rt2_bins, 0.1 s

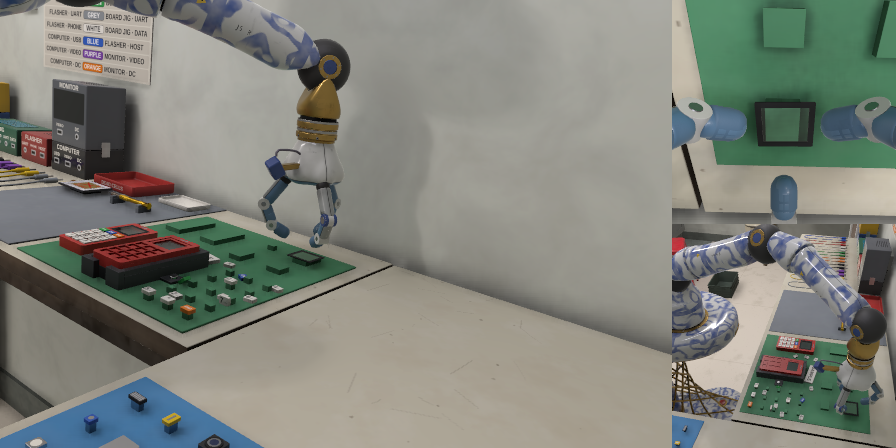R 607 -272 891, 2 -1 -100, 55 83 0, 50, tips 0 -33 134, 28 16 134, -29 16 133. Base. Camera -83 -678 1122, 86 45 -24, 49 -86 13

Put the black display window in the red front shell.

0 129 128 123 128 127 128 166 128 128 128 128 128 128 128 128 128 128 128 128
